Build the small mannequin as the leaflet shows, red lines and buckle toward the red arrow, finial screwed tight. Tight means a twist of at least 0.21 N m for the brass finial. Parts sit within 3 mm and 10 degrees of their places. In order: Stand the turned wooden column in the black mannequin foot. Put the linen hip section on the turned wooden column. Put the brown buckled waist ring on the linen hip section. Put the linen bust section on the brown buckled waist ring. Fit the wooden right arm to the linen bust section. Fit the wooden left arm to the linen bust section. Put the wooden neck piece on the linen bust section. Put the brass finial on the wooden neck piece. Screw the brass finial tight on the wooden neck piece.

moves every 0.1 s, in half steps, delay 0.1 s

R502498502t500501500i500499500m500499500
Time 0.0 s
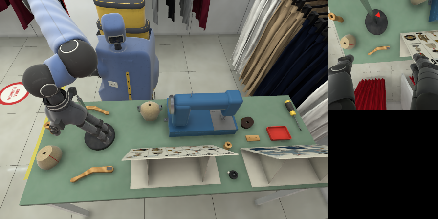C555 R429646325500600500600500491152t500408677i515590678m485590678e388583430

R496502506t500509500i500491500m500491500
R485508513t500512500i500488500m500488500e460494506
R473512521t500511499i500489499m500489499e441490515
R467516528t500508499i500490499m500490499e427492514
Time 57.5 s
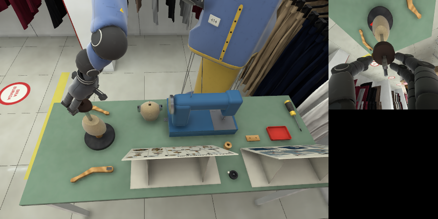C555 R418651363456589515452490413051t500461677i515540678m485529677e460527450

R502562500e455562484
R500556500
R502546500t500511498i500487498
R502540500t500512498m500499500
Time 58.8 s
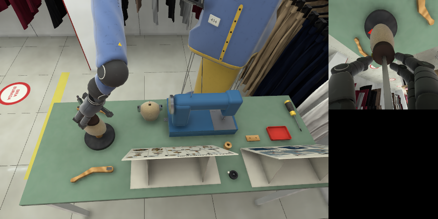C555 R418676363456589515452490413051t500460677i515539678m485529677e450544445

Rt500499500i500501500m500501500
Rt500497500i500503500m500503500
R502498500t500496500i500504500m500504500
Rt500492500i500508500m500513501
Rt500491500m500515501
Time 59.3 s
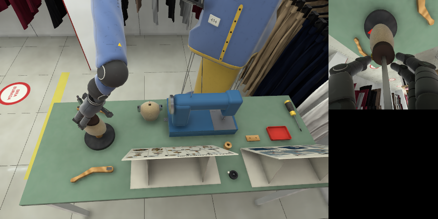C555 R417676363456589514452490413057t500457677i515542678m485531677e450544445

Rt500495500i500503500m500513501
Rt500499500
R504494500t500498500i500503500m500507500
R514486497t500492500i500509500m500511500
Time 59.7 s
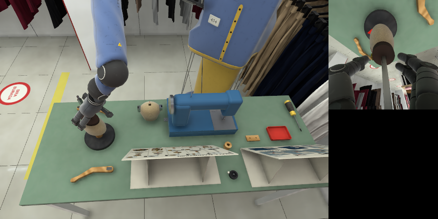C555 R417676363456589514452490413074t500450677i515548678m485546678e450544445

R530476492i500509500e517492489
R546464492e527484487
R560460493e526482491
R577466508500494494500e509478510
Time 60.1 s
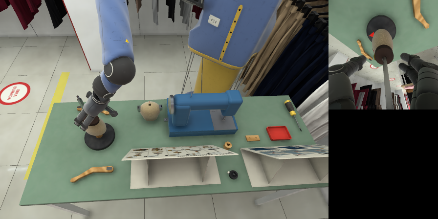C555 R425671361456589514452490413091t500442677i515556678m485556678e454541444

R589480525497486488500e492474530
R594496543495480484500e471478550
R593508555497474480500e455490560
R591516559499470474500e445500567
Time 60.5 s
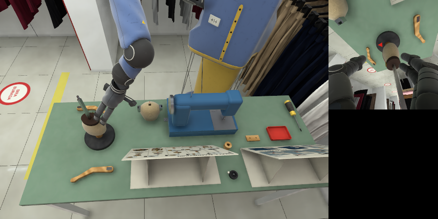C555 R441668366461592508460491409092t500442677i515557678m485556678e453534451

R591522561499468472500e426526572
R589524563501468472500e415548569
R583526564503468472500e427546562
R579524558503470474500e448532549
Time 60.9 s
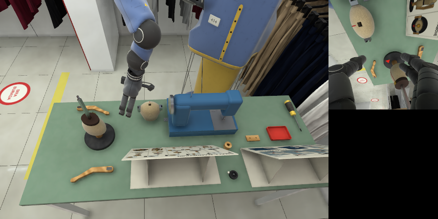C555 R464673380480598499484495401092t500442677i515557678m485556678e439537466

R577524552503474476500e462528536
R566526545503480482500
R552530537505486486500
R537534526503490488500
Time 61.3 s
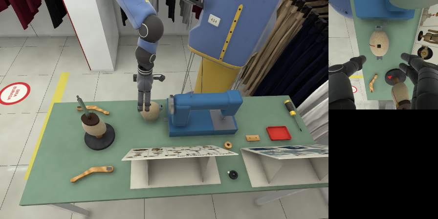C555 R479679391494600498502498400092t500442677i515557678m485556678e432542473

R523536515502492492500
R512532507
R506522502e494516494
R504512500500500498500
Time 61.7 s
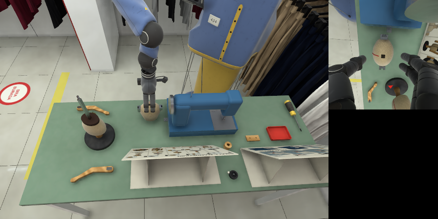C555 R483687394499600499507499400092t500442677i515557678m485556678e429548472

hold
hold
hold
R502516502
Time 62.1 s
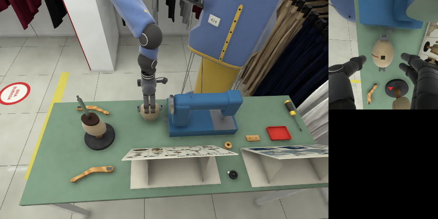C555 R484688394500600499507499400092t500442677i515557678m485556678e428549472

R502534502502500500500
R502542502
R502542502e493528484
R502536502
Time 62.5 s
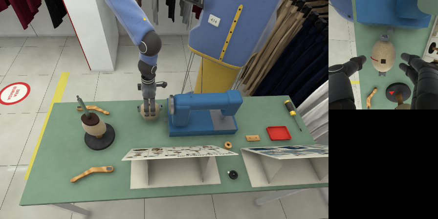C555 R483696394500600500507500400092t500442677i515557678m485556678e427553469

R504528502e486540493
R504522502e478548499
R502516500e482540501
R502506500e490524501
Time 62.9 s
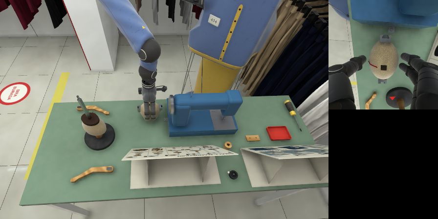C555 R483702394500600500507500400092t500442677i515557678m485556678e425561467

hold
hold
Rt500508500i500492500m500491500
Rt500512500i500488500m500488500
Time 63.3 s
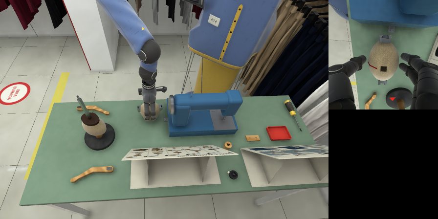C555 R483703394500600500507500400092t500442677i515557678m485556678e424563467

Rt500511500i500488500m500488500
Rt500502500i500498500m500498500
Rt500511498i500493499m500492499
Rt500522496i500485498m500484498
Rt500528493i500479496m500478496
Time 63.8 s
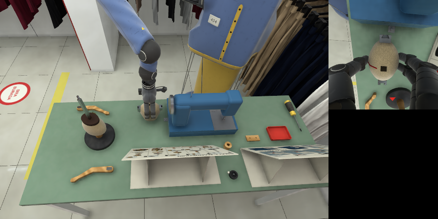C555 R483703394500600500507500400071t500453677i515547678m485546678e424563467

Rt500526494
Rt500527494i500477496m500477496
Rt500526494i500479496m500478496
Rt500524495i500480497m500479497
Rm500480497
Rt500523495i500481497
R502488502t500522496m500481497
R502470502
R498450498
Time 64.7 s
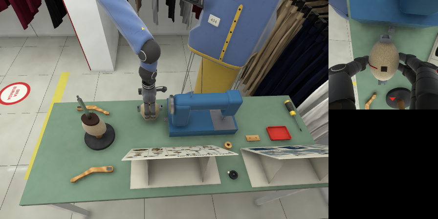C555 R483702394500600500507500400069t500454676i515546678m485546678e424563468

R492432494500502500500e503464526
R479418487500504500500e504456532
R465412482500506500500e504458536
R451408475502510500500e504460536
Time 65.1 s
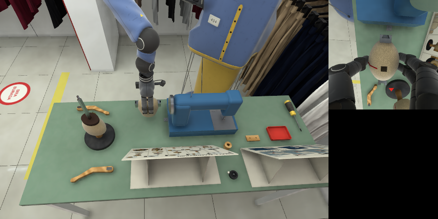C555 R480689393500600499505499400069t500454676i515546678m485546678e425555473

R445406473502510500500e506462532
R442404469500512502500e507462528
R442404469500512502500e511464521
R444404471500512502500e515466517
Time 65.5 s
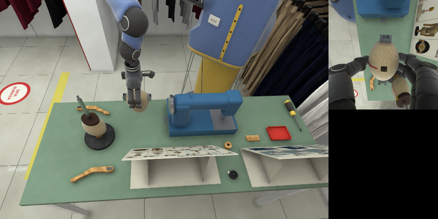C555 R468669387500600500497500400069t500454676i515546678m485546678e426545481

R444404471500514502500e517466513
R442406471500514500500e520466505
R442406469500514500500e522466499
R444406469500514502500e540448494
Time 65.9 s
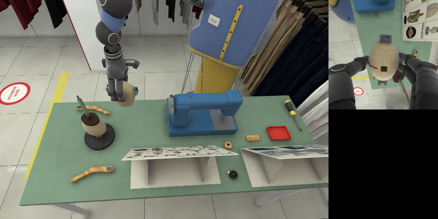C555 R454648380501600500487500401069t500454676i515546678m485546678e430537485

R444406471500514502500e550438489
R444402471500512502500e545452484
R443404473500512502500e541464478
R444412471500512502500e557454471
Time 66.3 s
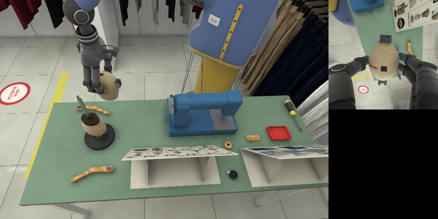C555 R443630374501600500478500402069t500454676i515546678m485546678e439525484

R446420471500510502500e558458463
R446434471500508504500e544478458
R444456471500506502500e530498452
R449482475500504502500e518512453
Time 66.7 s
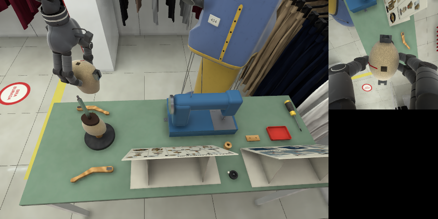C555 R428611367501600500469500405069t500454676i515546678m485546678e450517477

R461508480500504502500e504520464
R477520487
R494520496
R502512502
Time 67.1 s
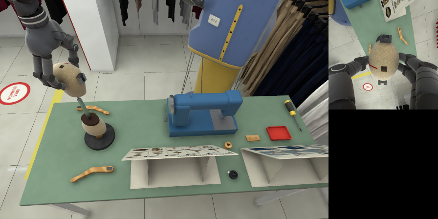C555 R418612362501600500467501406069t500454676i515546678m485546678e452519470

hold
hold
hold
R504498500
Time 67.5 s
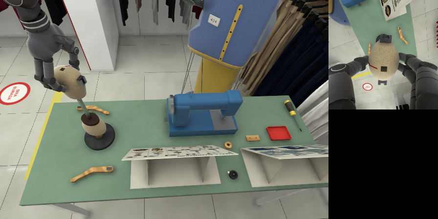C555 R418613362500600500467500406069t500454676i515546678m485546678e451520470

hold
hold
R504498502
R502502500
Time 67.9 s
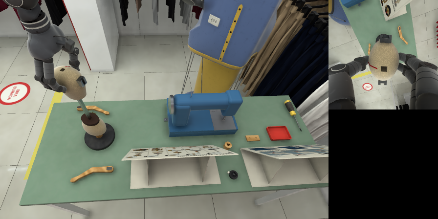C555 R418614362500600500467500406069t500454676i515546678m485546678e451520470

R502504500498500502500
R502506500
R502504500
R504504500
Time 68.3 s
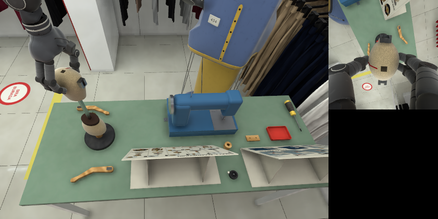C555 R418616362500600499467499406069t500454676i515546678m485546678e449521471

R504504500
R504506502
R504506502
R502506502
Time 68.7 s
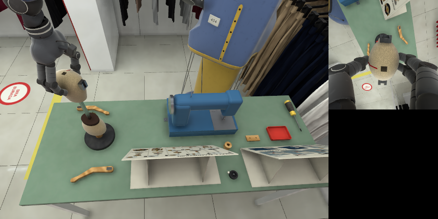C555 R418618362500600499467499406069t500454676i515546678m485546678e448522471

R502506500
R504506500
R504506502
R504506502
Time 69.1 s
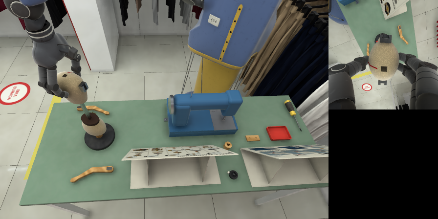C555 R417620362500600499467499406069t500454676i515546678m485546678e447524471

R504506502
R504508502
R504508500
R502506500
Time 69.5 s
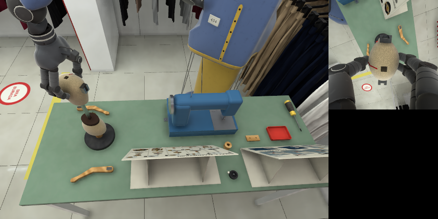C555 R418623362500600499467499406069t500454676i515546678m485546678e446525471

R502502500
hold
hold
R504514500
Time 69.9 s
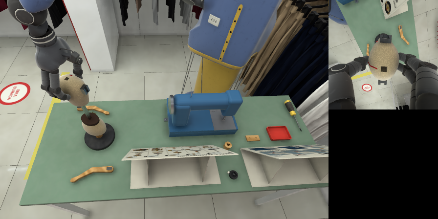C555 R418624362500600500467500406069t500454676i515546678m485545678e446525471

R504534500e488520495
R502550500e482526493
R502558500e476534493
R502562500e472538493
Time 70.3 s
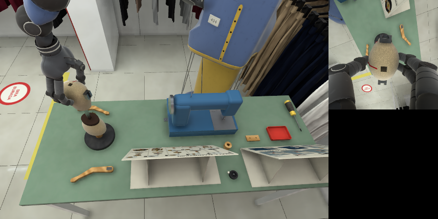C555 R418633362500600500467500406069t500453676i515545678m485545678e443528471

R502562500i500483497m500482497e474538493
R502556500e478534493
R502550500
R502540500e474540495
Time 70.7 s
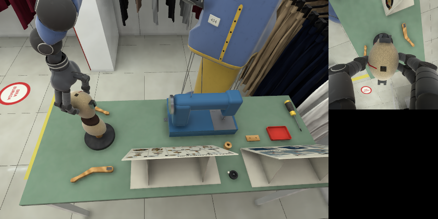C555 R418647362500600500467500406069t500453677i515545678m485545678e438535470

R502536500e470548496
R502530500e478540493
R502524500
R502514500
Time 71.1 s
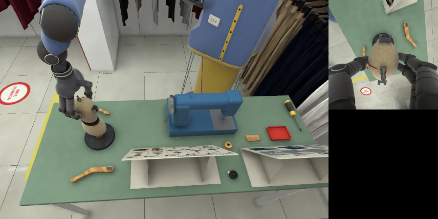C555 R418655362500600500467500406069t500453677i515545678m485545678e433542470

R502508500
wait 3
R502500500t500512499i500492499m500491499
Rt500501500i500500501m500500501
Rt500499500i500502500m500502500
Rt500498500i500503500m500503500
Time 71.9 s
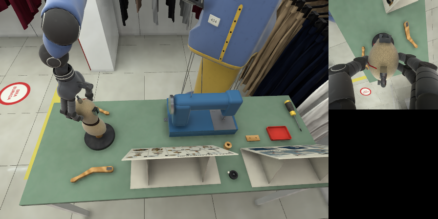C555 R418657362500600500467499406072t500451677i515546678m485546678e432544470

Rt500497500i500504500m500504500
R502500502t500493500i500508500m500508500
Rt500492500
R504492502t500495500
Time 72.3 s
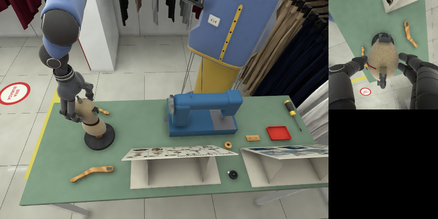C555 R417658362500600499467499406080t500448677i515550678m485550678e432545470

R504474502t500499500
R504458502
R504452502m500501500
R504452500e516480493
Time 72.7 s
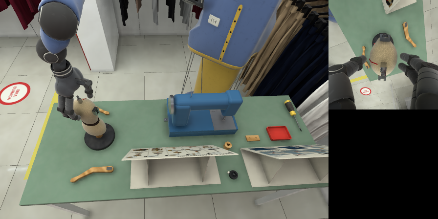C555 R418652362500600499467499406089t500443677i515554678m485554678e433543471

R504458500
R504466500
R502478502
hold
